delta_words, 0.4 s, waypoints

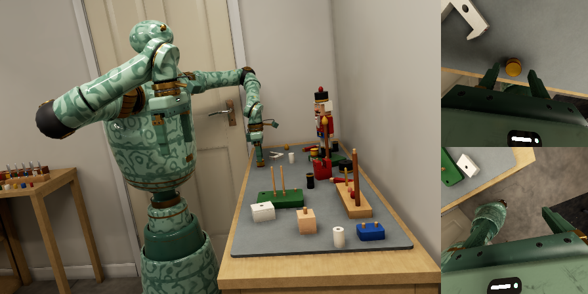R -135 164 809, 0 100 0, -36 0 -93, 110. L 112 404 1412, 0 100 0, -16 0 -99, 60. Base. Camera 1255, -4 23 97, 99 15 0

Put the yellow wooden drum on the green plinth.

R right 0 L left 1 down 22 tipaway 0
